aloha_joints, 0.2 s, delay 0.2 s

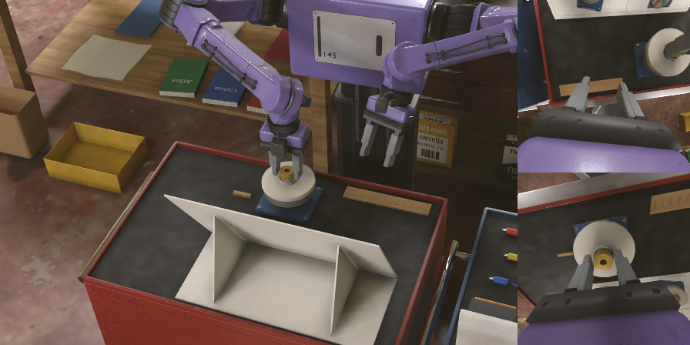R joints 120 24 65 98 89 91 -142, 480 -52 99, 1 0 -100, 0 100 0, 40. L joints 145 54 52 139 72 71 44, 418 135 133, 45 -15 -88, -31 -95 0, 50. Torso joints 788. Base. Camera 1761 471 1403, -66 -31 -69, -35 93 -8
[2.527, 0.937, 0.913, 2.424, 1.261, 1.236, 0.761, 0.53, 2.101, 0.414, 1.143, 1.707, 1.555, 1.587, -2.474, 0.43, 0.788, 0.000, 0.000, 0.000]

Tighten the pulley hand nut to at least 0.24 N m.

[2.527, 0.939, 0.912, 2.424, 1.261, 1.236, 0.760, 0.53, 2.100, 0.413, 1.143, 1.706, 1.556, 1.587, -2.480, 0.30, 0.788, 0.000, 0.000, 0.000]
